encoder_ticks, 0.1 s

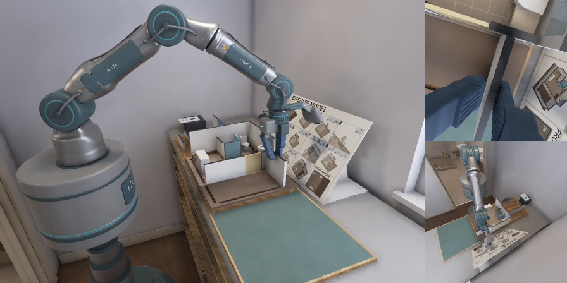R joints 3 53 75 0 52 74, 704 -39 126, 1 0 -100, 98 22 1, 14. Torso joints 233. Base. Camera 432 -831 562, 5 91 -41, 99 -9 -7
2086,2647,2900,2051,2636,2888,14,233,0,0,2048

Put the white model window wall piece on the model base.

2087,2641,2899,2051,2643,2888,14,233,0,0,2048
